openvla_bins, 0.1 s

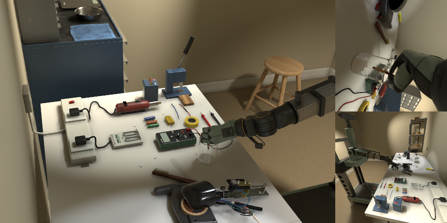R 141 88 1395, -49 0 87, -83 30 -47, 0, tips 18 36 107, 19 53 109, 7 44 67, -10 42 60. Camera 941, 5 -83 -55

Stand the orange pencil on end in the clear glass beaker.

128 128 128 128 128 128 0 128 128 128 128 128 128 128 128 128 128 128 128
